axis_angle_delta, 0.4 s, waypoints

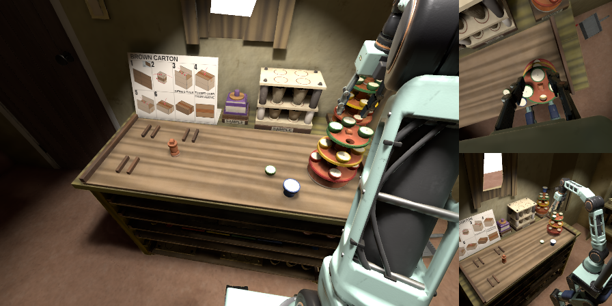R 566 -153 273, 14 -2 -99, -11 -99 1, 56. Base. Head 8 45. Camera 1 146 606, 70 10 -71, 14 -99 0

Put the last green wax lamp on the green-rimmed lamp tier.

position: -4.3 14.3 -0.8; rotation: 0.10 0.99 0.05 3.7; gripper: 5.6
head: 0.1 0.1
